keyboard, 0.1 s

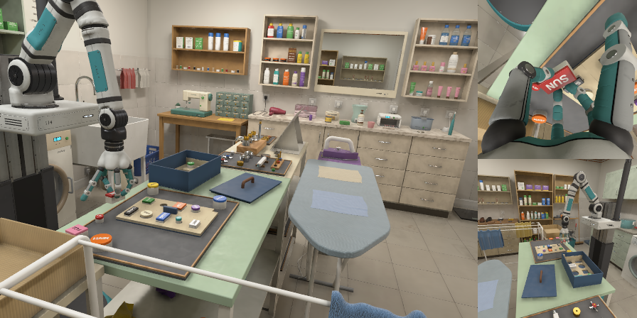R -389 437 1038, 0 100 -1, 90 -1 -44, 29, tips 0 -22 145, 99 -32 140, 12 19 145, -12 19 145, -100 -32 140. Base. Camera 519, 2 27 96, 100 -7 0

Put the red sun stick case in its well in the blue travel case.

> d4 r13 w14 e4 x15 index -3 1 2 middle 1 -1 -1 ring -1 -1 0
